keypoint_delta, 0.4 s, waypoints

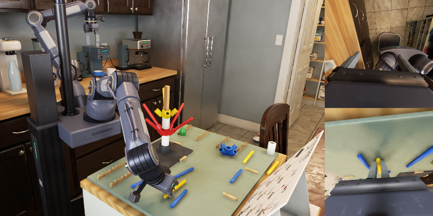R 31 552 723, 35 82 45, -79 0 62, 11. L -427 173 1647, 0 100 0, 66 0 -75, 110. Base. Camera 580, 1 33 94, 100 -2 0

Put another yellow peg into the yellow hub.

R528338569432534468443534443 L500500500500500500500500500 B500500500
